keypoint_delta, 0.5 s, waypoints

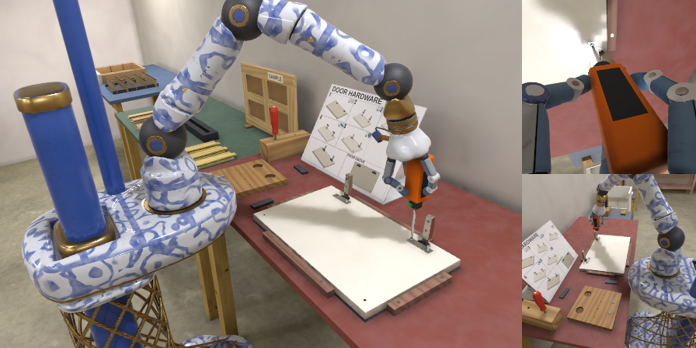R 317 439 789, 28 96 0, 96 -28 -3, 39, tips 0 -28 144, 28 16 145, -18 13 144. Base. Camera 610, -3 43 90, 100 8 0

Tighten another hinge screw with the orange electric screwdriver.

R501508500511497500484506501t500531484i462475476m535481473 B500500500
